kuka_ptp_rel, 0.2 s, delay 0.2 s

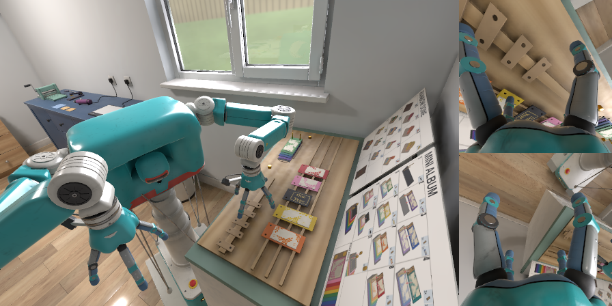R joints 88 46 -47 98 -84 115 162, 456 -163 208, -1 -1 -100, 0 100 -1, 126, tips 0 -73 123, 72 0 123, 0 72 123, -72 0 123. L joints 64 59 -52 122 85 -100 93, 392 227 47, -1 1 -100, -94 -34 1, 126, tips 0 70 124, 96 0 109, 0 -70 124, -95 0 109. Torso joints 324. Base. Camera 814 -109 611, -70 44 -56, 60 79 -13

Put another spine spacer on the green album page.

L: PTP_REL {A1 -0.97, A2 -0.31, A3 -0.74, A4 0.23, A5 -1.37, A6 0.75, A7 0.13}
L: GRIP(95.7)
L: SET_thumb({thumb_x 0.0, thumb_y -4.0, thumb_z 0.8})
L: SET_middle({middle_x 0.0, middle_y 9.1, middle_z 0.3})
